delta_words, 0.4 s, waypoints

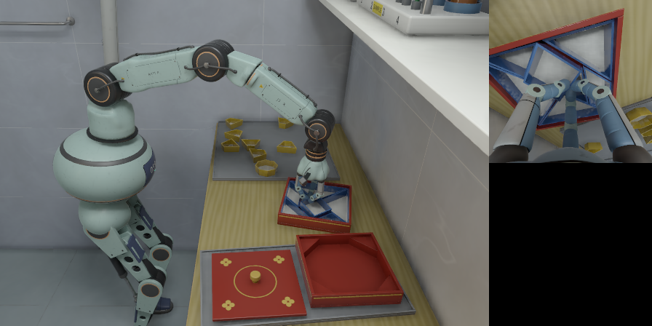R 207 713 1031, -3 100 5, -53 -6 84, 0, tips 0 -9 146, 5 4 146, -5 4 146. Base. Camera 773, 0 50 87, 100 -1 0

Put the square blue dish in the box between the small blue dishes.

R down 12 tipaway 0 open 25t500523486i474484477m525484478 B499500500
